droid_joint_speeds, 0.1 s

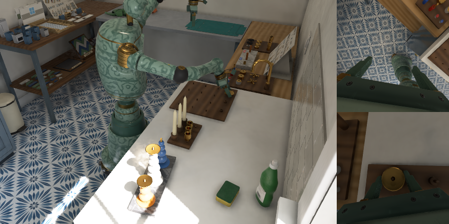R joints 86 26 -88 69 -147 80 38, 684 -191 26, 49 -9 -87, -18 -98 0, 58. L joints 143 46 -117 87 163 -125 79, 482 307 313, 1 0 -100, 0 -100 0, 110. Torso joints 329. Base. Camera 254 -1670 945, 2 81 -59, 100 -3 1

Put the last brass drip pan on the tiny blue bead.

[0.22, 0.07, 0.01, 0.12, 0.09, 0.21, -0.13, 0.49, 0.00, 0.00, 0.00, 0.00, 0.00, 0.00, 0.00, 0.00, 0.000, 0.000, 0.000, 0.00]
